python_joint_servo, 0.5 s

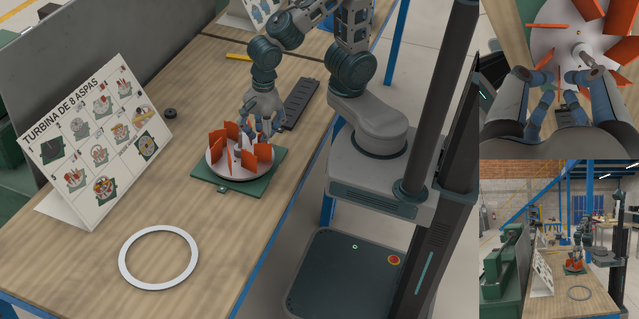R joints 36 -87 -1 130 0 50 104, 370 118 103, 1 0 -100, 60 -80 0, 29, tips 0 -24 157, 25 0 157, 0 24 157, -24 0 157. Torso joints 594. Base. Camera -61 1186 1070, 31 -66 -68, -91 -42 -1
arm.servo_j([0.627, -1.516, -0.015, 2.272, 0.004, 0.879, 1.812])
arm.gripper.move(0.029)
arm.move_thumb(0.000, -0.024, 0.157)
arm.move_index(0.025, 0.000, 0.157)
arm.move_middle(0.000, 0.024, 0.157)
arm.move_ring(-0.024, 0.000, 0.157)
torso.move(0.594)
base.move(0.000, 0.000, 0.000)

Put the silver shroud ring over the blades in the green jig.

arm.servo_j([0.563, -1.488, -0.062, 2.138, 0.006, 1.062, 1.845])
arm.gripper.move(0.027)
arm.move_index(0.024, 0.000, 0.158)
arm.move_middle(0.000, 0.024, 0.158)
arm.move_ring(-0.023, 0.000, 0.158)
